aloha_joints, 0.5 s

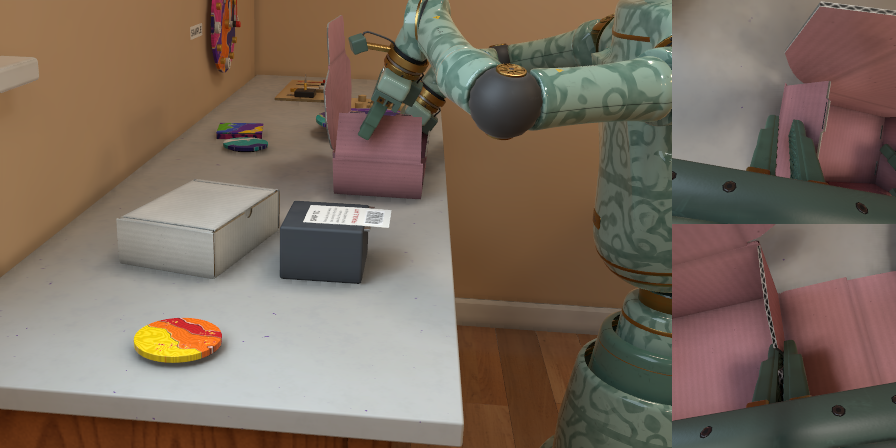R joints 79 49 -74 123 76 -103 104, 546 -197 877, 56 -1 -83, -2 -100 0, 3. L joints 98 32 -73 107 100 -101 103, 572 77 980, 43 -22 -87, -6 -97 22, 12. Torso joints 231. Base. Camera 490 1474 1285, 9 -94 -32, -99 -10 3
[1.702, 0.563, -1.282, 1.871, 1.746, -1.768, 1.805, 0.11, 1.377, 0.849, -1.287, 2.143, 1.324, -1.806, 1.813, 0.03, 0.231, 0.000, 0.000, 0.000]

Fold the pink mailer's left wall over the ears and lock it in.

[1.624, 0.499, -1.290, 1.840, 1.627, -1.681, 1.796, 0.69, 1.375, 0.846, -1.289, 2.139, 1.320, -1.803, 1.812, 0.05, 0.231, 0.000, 0.000, 0.000]
